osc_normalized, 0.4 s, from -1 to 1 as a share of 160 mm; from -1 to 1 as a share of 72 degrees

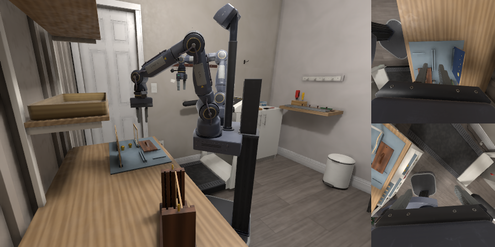R 389 -218 395, 0 0 -100, 0 -100 0, 110. L 372 366 258, 0 1 -100, 78 63 0, 28. Base. Camera -165 1108 471, 35 -90 -25, -93 -36 0

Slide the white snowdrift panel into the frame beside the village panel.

[-0.001, -0.001, 0.000, 0.000, 0.000, 0.000, -1.00, 0.426, -0.413, 0.024, -0.003, 0.005, 0.023, 0.50, 0.000, 0.000, 0.000]
